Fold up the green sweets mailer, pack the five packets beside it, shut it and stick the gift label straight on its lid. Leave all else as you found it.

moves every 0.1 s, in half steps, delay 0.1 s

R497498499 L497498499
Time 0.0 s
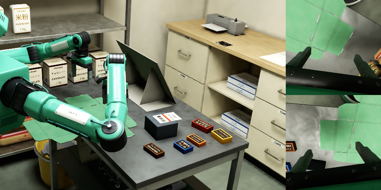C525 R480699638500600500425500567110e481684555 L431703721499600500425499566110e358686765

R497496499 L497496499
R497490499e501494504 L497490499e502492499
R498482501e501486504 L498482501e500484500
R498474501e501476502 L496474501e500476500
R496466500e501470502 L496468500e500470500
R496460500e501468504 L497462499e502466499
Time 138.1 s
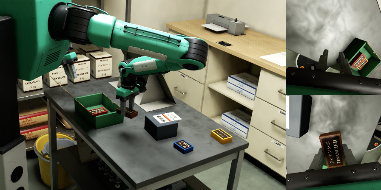C525 R492706642500600499441500419045e549612581 L419704726534593484584463461027e316612729

R416502594502438499500e467528641
R416506593502432499500e459520638
R416508593500428500500
R418508592500426500500
R418508594503426501500
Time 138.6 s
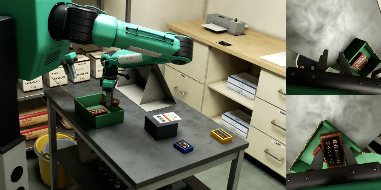C525 R471707667500600500492500400045e540619616 L419704726534593484584463461027e316612729

R418508592503428501500e428504614
R416508593502428499500e421496612
R434504573502442499500
R465502537500470500500
hold
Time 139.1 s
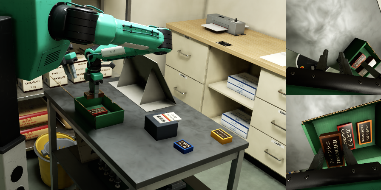C525 R450710691501600500552499414045e522620644 L419704726534593484584462461027e316612729

R504498494503500501500
R504498494503500501497
R501498497500500500497
R497516499500500500497
R492546497500502500500
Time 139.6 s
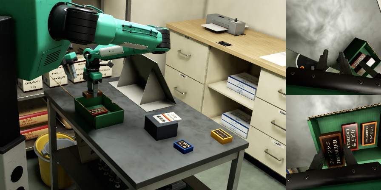C525 R450710692500600500555500416045e521620645 L419704726534593484584462461027e316612729

R491566493
R495566493
R500562496
R499560498500500500497e480530503
R499546498500500500497
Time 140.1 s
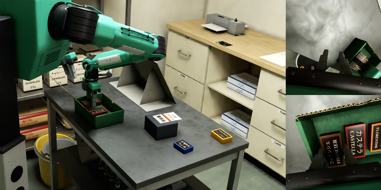C525 R448725692500600500554500416045e517629645 L419704726534593484584462461027e316612729

R499522498
hold
hold
hold
hold
R502498499
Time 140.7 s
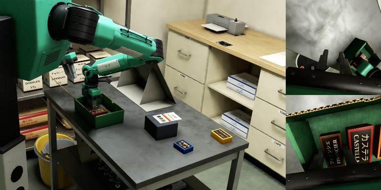C525 R448731691500600500554500416045e515632645 L419704726534593484584462461027e316612729

R503498497
hold
R501498497500500500497
R499498498500500500497
hold
hold
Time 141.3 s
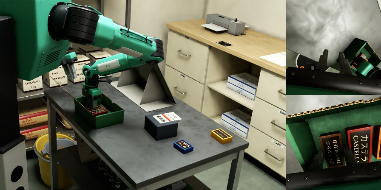C525 R449731691500600500554500416045e516632645 L419704726534593484584462461027e316612729

R501498497502500499497
R501498497502500499497
R501498497500500500497
R499498498500500500497
R500498500500500500514
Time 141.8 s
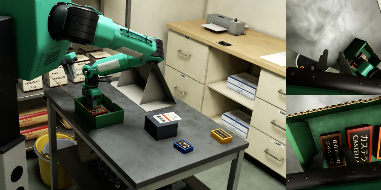C525 R449731691500600500554500416045e516632645 L419704726534593484584462461027e316612729

R499498498500500500507
R501498497
hold
hold
hold
R499462498
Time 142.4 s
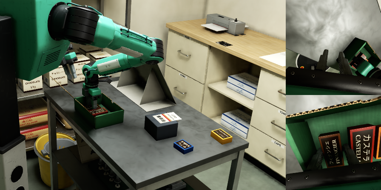C525 R449731691500600500554500416052e516632645 L419704726534593484584462461027e316612729

R499426498
R501404497e525448503
R500412496e519450505
R501444497
hold
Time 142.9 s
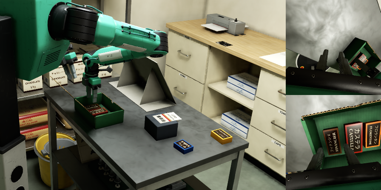C525 R449714691500600500554500416052e520623645 L419704726534593484584462461027e316612729

hold
hold
hold
hold
R509470495500500500530
R525444488500502500500
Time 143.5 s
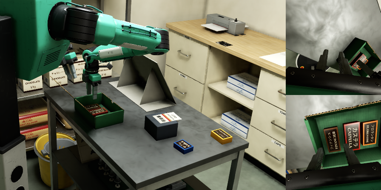C525 R449712691500600500554500416052e521622645 L419704726534593484584462461027e316612729

R564448477500508500500
R600472464500512500500e567464429
R621486458500514500500
R625490456500514500500
R625492456500514500500
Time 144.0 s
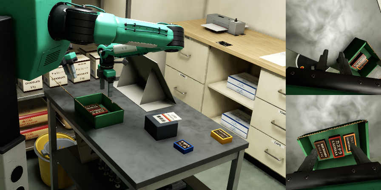C525 R470702684500600500547500412082e534613631 L419704726534593484584462461027e316612729

R625490458500514500500e551472399
R623490459500514500500e539470408
R623490459499514498500e533474408
R621492458499514498500e526480411
R623492457500514500500e521478410
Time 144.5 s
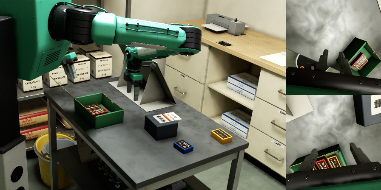C525 R502700673500600500535500406082e547606605 L419704726534593484584462461027e316612729

R623494459500516500500e515478421
R623496459499520498500
R623504457499534498500
R621510458500548500500
R622516459500554500500
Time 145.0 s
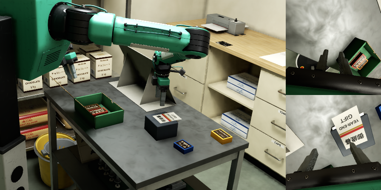C525 R535700662500600500513500401082e551602583 L419704726534593484584462461027e316612729

R622518459500554500500
R621518458499556498500e500498477
R619518458499556498500e499500487
R620516460501556497500e499506498
R619518458500556500500
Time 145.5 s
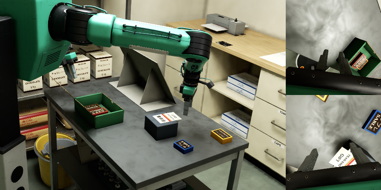C525 R567705651500600500464500407082e550602574 L419704726534593484584463461027e316613729

R622518459500556500500
R620518460499556498500
R620516460499554498500
R612516461499552498500
R568510476501532497500
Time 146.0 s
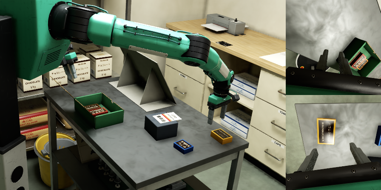C525 R599711640499600500424499435082e550606577 L419704726534593484584463461027e316612729

R524502491501512497500
hold
hold
hold
hold
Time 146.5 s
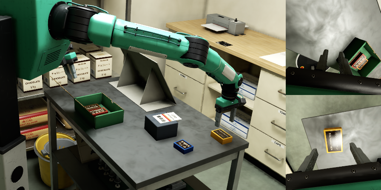C525 R605712638500600500418500443082e550609580 L419704726534593484584463461027e316612729

R496498501
hold
hold
R496496500
hold
hold
